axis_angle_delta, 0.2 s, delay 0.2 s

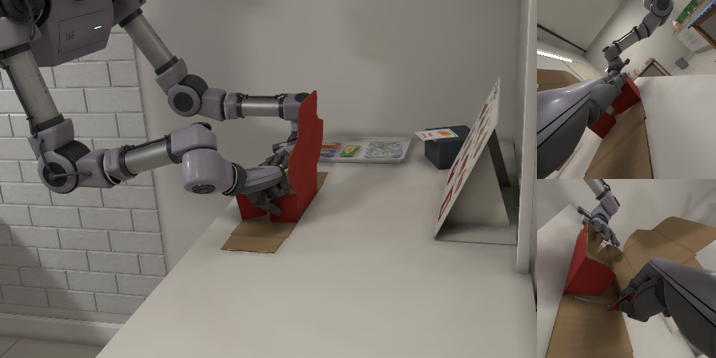R 534 -101 40, 35 30 -89, 39 81 43, 0, tips 14 40 123, 21 49 125, 5 45 63, -12 43 56, -28 40 51. L 493 115 -1, 12 -61 -79, 13 79 -59, 30, tips 56 -104 74, 31 -145 94, 5 -153 102, -20 -144 97, -44 -122 85. Base. Camera 931 -1390 588, -29 90 -34, 96 28 -8

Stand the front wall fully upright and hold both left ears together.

right position: 0.0 0.1 -0.2; rotation: 0.76 0.64 0.13 0.4; thumb: 1.1 1.9 -0.8; index: -0.2 -2.2 -1.1; ring: 0.0 0.0 0.0; little: 0.0 0.0 0.0
left position: 0.6 0.1 -1.3; rotation: 0.27 0.69 -0.67 10.2; gripper: 2.9; thumb: 0.0 0.0 0.0; index: -0.1 0.2 0.2; middle: 0.0 -0.1 -0.1; ring: 0.0 0.0 0.0; little: 0.1 0.1 0.2
base: 0.0 0.0 0.0
